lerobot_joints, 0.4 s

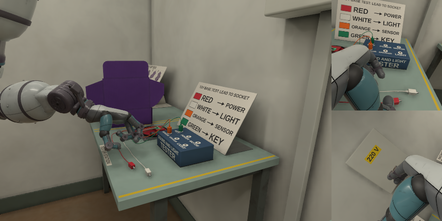R joints 41 -14 -10 129 -7 -77 83, 691 -4 614, 68 73 -9, 73 -69 0, 119, tips 21 -13 152, 30 130 154, 6 130 155. L joints 15 30 -29 112 9 -50 79, 633 100 58, 29 -58 -76, -91 -40 -5, 27, tips 24 -25 134, 25 -91 135, 9 -54 93. Torso joints 560. Camera 569 -519 335, 28 93 -25, 96 -29 1
{"right_j1.pos": 41.2, "right_j2.pos": -13.7, "right_j3.pos": -10.4, "right_j4.pos": 129.0, "right_j5.pos": -7.2, "right_j6.pos": -76.9, "right_j7.pos": 83.3, "right_grip.pos": 100, "right_thumb_x.pos": 21.4, "right_thumb_y.pos": -13.5, "right_thumb_z.pos": 151.9, "right_index_x.pos": 29.9, "right_index_y.pos": 129.6, "right_index_z.pos": 153.6, "right_middle_x.pos": 5.8, "right_middle_y.pos": 130.2, "right_middle_z.pos": 154.5, "left_j1.pos": 15.0, "left_j2.pos": 30.3, "left_j3.pos": -28.7, "left_j4.pos": 111.9, "left_j5.pos": 8.7, "left_j6.pos": -49.8, "left_j7.pos": 78.7, "left_grip.pos": 23, "left_thumb_x.pos": 24.2, "left_thumb_y.pos": -25.0, "left_thumb_z.pos": 133.8, "left_index_x.pos": 24.7, "left_index_y.pos": -91.4, "left_index_z.pos": 135.1, "left_middle_x.pos": 8.8, "left_middle_y.pos": -54.3, "left_middle_z.pos": 93.3, "t1.pos": 560.2}

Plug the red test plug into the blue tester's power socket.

{"right_j1.pos": 41.1, "right_j2.pos": -13.7, "right_j3.pos": -10.5, "right_j4.pos": 128.9, "right_j5.pos": -7.2, "right_j6.pos": -76.8, "right_j7.pos": 83.4, "right_grip.pos": 100, "right_thumb_x.pos": 21.3, "right_thumb_y.pos": -13.4, "right_thumb_z.pos": 152.0, "right_index_x.pos": 30.0, "right_index_y.pos": 129.5, "right_index_z.pos": 153.6, "right_middle_x.pos": 5.7, "right_middle_y.pos": 130.2, "right_middle_z.pos": 154.5, "left_j1.pos": 11.9, "left_j2.pos": 27.8, "left_j3.pos": -27.3, "left_j4.pos": 108.9, "left_j5.pos": 7.2, "left_j6.pos": -45.6, "left_j7.pos": 81.5, "left_grip.pos": 23, "left_thumb_x.pos": 24.2, "left_thumb_y.pos": -24.9, "left_thumb_z.pos": 133.8, "left_index_x.pos": 24.8, "left_index_y.pos": -91.5, "left_index_z.pos": 135.0, "left_middle_x.pos": 8.8, "left_middle_y.pos": -54.3, "left_middle_z.pos": 93.4, "t1.pos": 560.2}
